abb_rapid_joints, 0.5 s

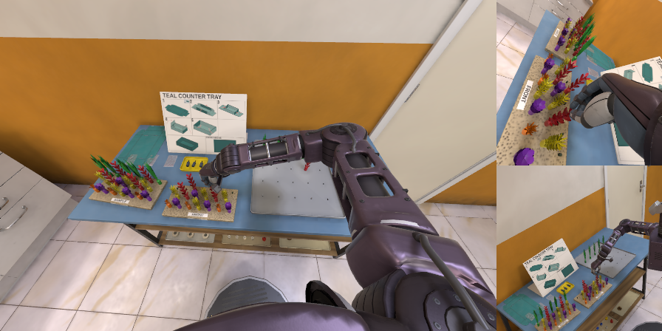R joints 81 27 -103 104 52 -45 43, 480 46 141, 0 1 -100, 65 76 1, 0, tips 13 35 103, 19 46 105, 5 45 103, -8 34 54, -18 33 49. Torso joints 729. Base. Head -12 50. Camera 126 -17 646, 63 -13 -77, -20 -98 0
MoveAbsJ [81.1,27.2,-103.1,104.4,52.4,-45.0,43.2], vmax, fine, tool0;
g_MoveTo 0.0;
Set_thumb [13.0,34.5,103.0];
Set_index [19.3,46.1,104.5];
Set_middle [5.3,45.1,103.2];
Set_ring [-8.1,33.7,54.4];
Set_little [-18.0,33.5,49.0];
Set_torso [729.5];
Set_base [0.0,0.0,0.0];
Set_head [-11.6,50.0];

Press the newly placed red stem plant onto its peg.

MoveAbsJ [79.5,26.7,-103.5,103.0,51.1,-44.2,43.1], vmax, fine, tool0;
Set_thumb [13.6,37.8,101.8];
Set_index [19.4,44.7,104.6];
Set_middle [5.2,44.7,104.2];
Set_ring [-8.5,33.6,51.7];
Set_little [-17.2,33.1,46.3];
